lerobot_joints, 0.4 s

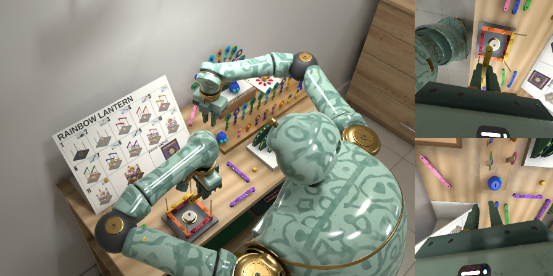R joints 113 36 -100 86 -114 103 -80, 582 -199 132, 1 0 -100, -99 -13 -1, 22. L joints 112 27 -85 123 138 -114 32, 390 65 175, 1 -1 -100, 98 -21 1, 11. Torso joints 219. Base. Camera -29 555 1166, 42 -50 -76, -77 -64 0
{"right_j1.pos": 113.3, "right_j2.pos": 35.6, "right_j3.pos": -100.3, "right_j4.pos": 86.2, "right_j5.pos": -114.3, "right_j6.pos": 103.3, "right_j7.pos": -80.2, "right_grip.pos": 20, "left_j1.pos": 111.8, "left_j2.pos": 26.5, "left_j3.pos": -84.6, "left_j4.pos": 122.5, "left_j5.pos": 138.2, "left_j6.pos": -114.0, "left_j7.pos": 31.9, "left_grip.pos": 10, "t1.pos": 218.6, "forward.pos": 0.0, "left.pos": 0.0, "turn_left.pos": 0.0}

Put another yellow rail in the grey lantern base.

{"right_j1.pos": 113.4, "right_j2.pos": 35.7, "right_j3.pos": -100.3, "right_j4.pos": 86.2, "right_j5.pos": -114.3, "right_j6.pos": 103.3, "right_j7.pos": -80.2, "right_grip.pos": 20, "left_j1.pos": 110.3, "left_j2.pos": 33.2, "left_j3.pos": -86.2, "left_j4.pos": 128.1, "left_j5.pos": 136.2, "left_j6.pos": -113.1, "left_j7.pos": 33.3, "left_grip.pos": 0, "t1.pos": 218.5, "forward.pos": 0.0, "left.pos": 0.1, "turn_left.pos": 0.0}
